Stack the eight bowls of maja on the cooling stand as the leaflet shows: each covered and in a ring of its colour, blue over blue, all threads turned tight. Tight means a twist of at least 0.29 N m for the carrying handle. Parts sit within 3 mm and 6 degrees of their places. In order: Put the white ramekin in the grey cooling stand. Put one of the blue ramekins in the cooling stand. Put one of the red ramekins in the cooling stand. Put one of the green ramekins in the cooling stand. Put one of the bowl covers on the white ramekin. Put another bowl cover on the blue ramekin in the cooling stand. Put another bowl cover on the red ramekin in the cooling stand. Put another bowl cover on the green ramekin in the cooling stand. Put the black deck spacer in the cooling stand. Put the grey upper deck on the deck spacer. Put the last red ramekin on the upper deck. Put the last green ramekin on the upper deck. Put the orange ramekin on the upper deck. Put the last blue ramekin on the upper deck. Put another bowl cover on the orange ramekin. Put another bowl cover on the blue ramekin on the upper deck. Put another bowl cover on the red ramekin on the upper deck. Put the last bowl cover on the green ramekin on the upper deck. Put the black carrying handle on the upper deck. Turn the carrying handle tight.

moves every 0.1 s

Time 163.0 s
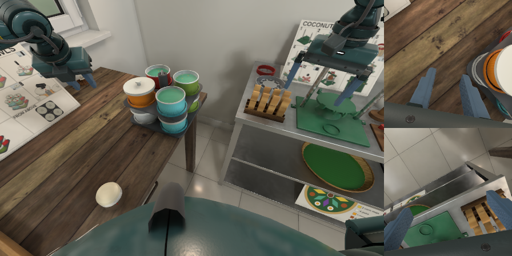C547 R578563337499600500421499561110e624533281 L415569356490590542597500524036e381529274

L485502491500509500500
L494501496
hold
L500500500
hold
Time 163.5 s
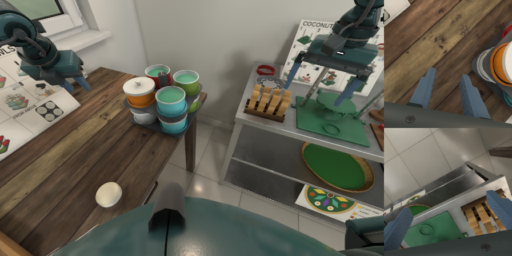C548 R578563337499600500421499562110e623533281 L413569355492590542598500519036e377530269

B500499502
B501497506
B502493513
B503488521
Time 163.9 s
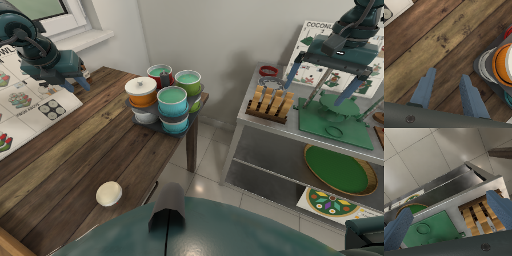C547 R578563337499600500421499562110e623533280 L413569355492590542598500519036e377530270

B504484528
B505481534
B505478540
B506474547
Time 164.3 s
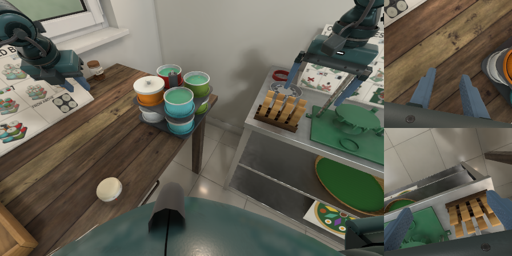C548 R578563337499600500421499561110e623533279 L413569355492590542598500519036e377530271

B508471553
B509468557
B510466561
B510464565
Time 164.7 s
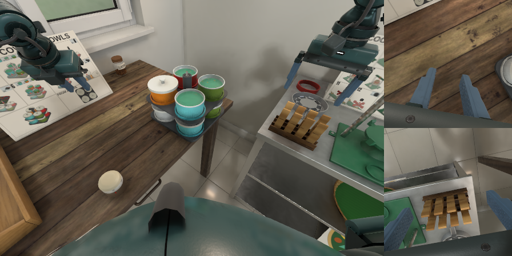C547 R578563337499600500421499561110e623533278 L413569355492590542598500519036e377530271

B510463568
B511462571
B512461572
B512461573
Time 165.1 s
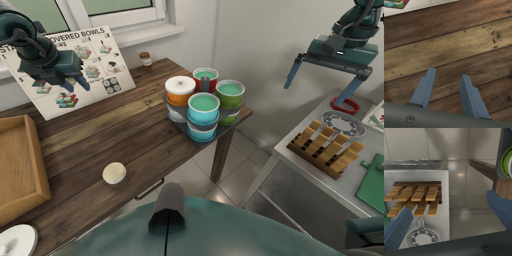C547 R578563337499600500421499562110e623533277 L413569355492590542598500519036e377530272

B511460573
B511461572
B511461570
B511463569
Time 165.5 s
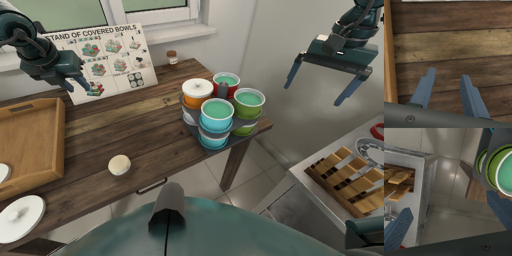C548 R578563337499600500421499562110e623533278 L413569355492590542598500519036e377530271

B510464566
B510466563
B509468558
B508471553
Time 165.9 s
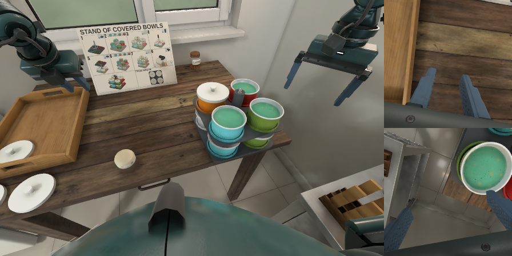C548 R578563337499600500421499562110e623533278 L413569355492590542598500519036e377530271

B507474548
B506477542
B505480536
B504484529
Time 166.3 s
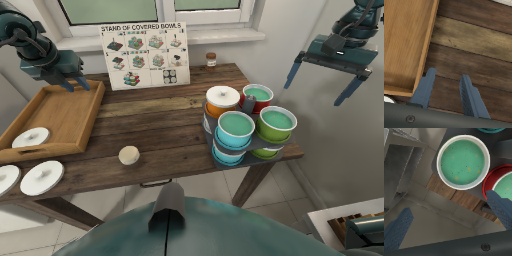C548 R578563337499600500421499562110e623533280 L413569355492590542598500519036e377530270

B503488522
B501491515
B500495508
hold
